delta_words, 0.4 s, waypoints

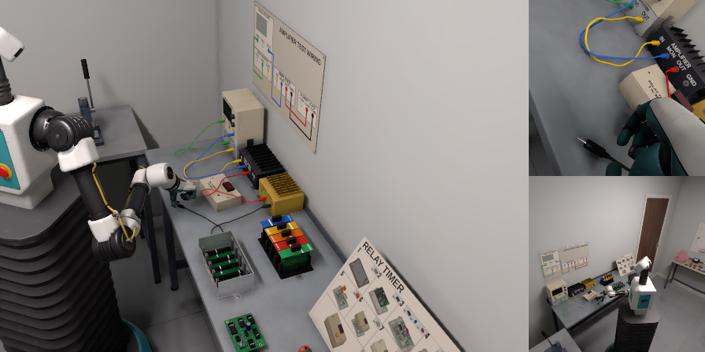R -270 1175 1460, 0 100 0, 55 0 84, 10, tips 17 29 106, 18 65 107, 6 43 74, -10 40 66, -22 39 59. Base. Camera 1207, 2 58 81, 100 -3 0

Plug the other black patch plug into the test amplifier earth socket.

R left 1 down 35 away 11 ccw 2 close 4t500503499i500496500m501500499r500500499l501500499 B500500500
